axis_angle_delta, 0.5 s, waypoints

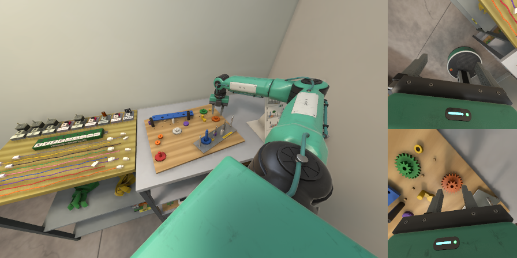R 480 -656 70, 0 0 -100, -86 -51 0, 43. L 534 299 267, 0 0 -100, 0 -100 0, 110. Base. Head -46 44. Camera 112 -60 584, 50 -51 -70, -72 -70 0

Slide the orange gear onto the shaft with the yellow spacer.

right position: 0.1 0.1 -3.5; rotation: -0.41 0.04 0.91 0.1
left position: 0.0 0.0 0.0
base: 0.0 0.0 0.0
